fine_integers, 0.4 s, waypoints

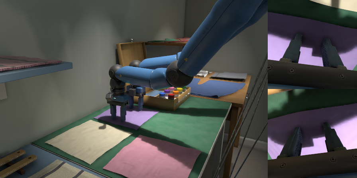R 614 -6 15, 0 0 -100, -100 -6 0, 48. L 603 159 16, 0 0 -100, 100 6 0, 45. Base. Camera 5 877 426, 55 -79 -27, -82 -57 -1
61370,-629,1485,-22817,21536,-10,4767,60322,15909,1568,21512,22879,14,4494,0,0,0

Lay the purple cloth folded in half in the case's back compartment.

61370,-629,1085,-22829,21553,-121,4476,60322,15909,1168,21471,22842,12,4494,-94,-23,0
